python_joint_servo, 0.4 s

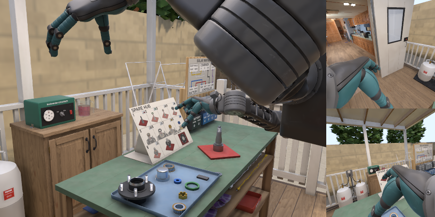R joints 37 22 -67 125 -23 -84 110, 494 48 1171, 58 51 -63, 81 -47 36, 72, tips 15 -12 123, 15 106 124, 6 43 74, -10 40 66. L joints 74 119 -35 133 80 -93 103, 336 520 1424, 48 -5 -88, -18 -98 -5, 96, tips 15 12 123, 21 -106 124, 4 -106 125, -13 -107 122. Torso joints 577. Base. Camera -222 785 1421, 73 -65 -21, -67 -75 2
right.servo_j([0.646, 0.376, -1.178, 2.179, -0.397, -1.472, 1.912])
right.gripper.move(0.072)
right.move_thumb(0.015, -0.012, 0.123)
right.move_index(0.015, 0.106, 0.124)
right.move_middle(0.006, 0.043, 0.074)
right.move_ring(-0.010, 0.040, 0.066)
left.servo_j([1.286, 2.076, -0.618, 2.320, 1.396, -1.629, 1.801])
left.gripper.move(0.096)
left.move_thumb(0.015, 0.012, 0.123)
left.move_index(0.021, -0.106, 0.124)
left.move_middle(0.004, -0.106, 0.125)
left.move_ring(-0.013, -0.107, 0.122)
torso.move(0.577)
base.move(0.000, 0.000, 0.000)

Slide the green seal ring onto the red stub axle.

right.servo_j([0.551, 0.360, -1.164, 2.190, -0.310, -1.695, 2.103])
right.move_index(0.016, 0.106, 0.124)
